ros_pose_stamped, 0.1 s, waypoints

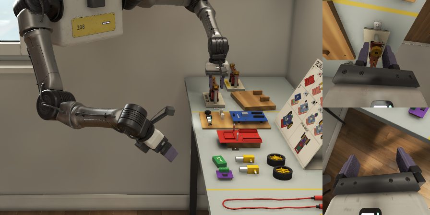R 596 -153 905, 6 66 -74, 99 -15 -5, 94. L 336 458 919, 0 0 -100, -75 -67 0, 36. Base. Camera 1554 -1152 1557, -65 68 -35, 72 69 0
right_pose: {position: {x: 0.5962, y: -0.1527, z: 0.9050}, orientation: {x: -0.714, y: -0.602, z: -0.254, w: 0.251}}
right_gripper: {position: 0.0940}
left_pose: {position: {x: 0.3355, y: 0.4582, z: 0.9194}, orientation: {x: -0.913, y: 0.409, z: -0.001, w: 0.000}}
left_gripper: {position: 0.0362}
base: {forward: 0.0000, left: 0.0000, turn_left: 0.000}

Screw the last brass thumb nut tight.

right_pose: {position: {x: 0.5961, y: -0.1527, z: 0.9051}, orientation: {x: -0.714, y: -0.602, z: -0.254, w: 0.251}}
left_pose: {position: {x: 0.3356, y: 0.4582, z: 0.9190}, orientation: {x: -0.911, y: 0.412, z: -0.001, w: 0.000}}
left_gripper: {position: 0.0002}
base: {forward: 0.0000, left: 0.0000, turn_left: -0.001}
